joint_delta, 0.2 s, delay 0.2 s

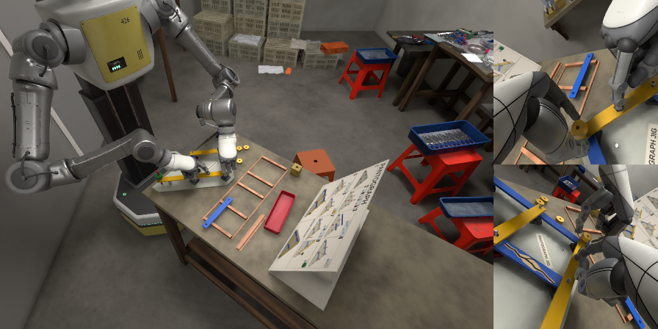R joints 22 44 -49 125 31 -62 24, 517 -121 49, 3 4 -100, 71 70 5, 0, tips 27 86 102, 31 119 131, 5 44 70, -11 41 64. L joints 38 22 -50 104 31 -71 22, 605 -15 64, 0 0 -100, -70 71 0, 19, tips 14 -25 134, 17 -73 135, 7 -47 80, -11 -43 71. Torso joints 722. Base. Camera 1032 -496 822, -37 55 -75, 81 58 3

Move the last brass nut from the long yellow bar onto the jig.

R511496489491506478501500t500500500i498488504m500500499r500500501 L501500500499501500499493t501495500i500507500m500500500r500500500 B500500500
